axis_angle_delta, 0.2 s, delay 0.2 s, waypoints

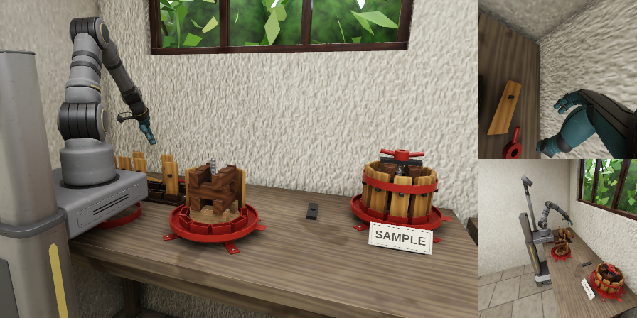R 511 131 172, 6 -41 -91, 82 54 -18, 58, tips 12 4 105, 20 75 105, 6 74 106. Base. Camera -563 -678 444, 90 35 -26, 37 -93 0

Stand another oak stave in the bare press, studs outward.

position: -0.2 1.9 -3.4; rotation: -0.18 -0.27 -0.95 19.5; gripper: 5.8; thumb: 0.0 0.0 0.0; index: 0.0 0.0 0.0; middle: 0.0 -0.1 0.0
base: 0.0 0.0 0.0
